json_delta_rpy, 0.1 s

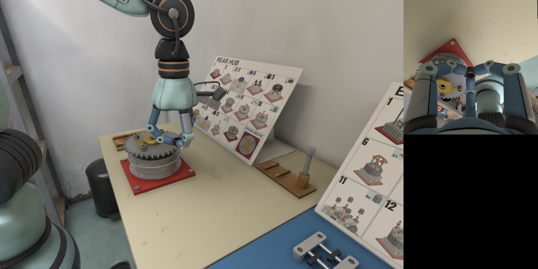R 293 -98 122, 0 -1 -100, -89 -45 0, 15, tips 0 -16 132, 13 7 132, -14 7 132. Base. Camera 108 -483 345, 49 76 -42, 84 -54 1

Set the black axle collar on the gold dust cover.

{"arm": {"position": {"x": -4.0, "y": 21.7, "z": -0.9}, "grip": 0.00}}
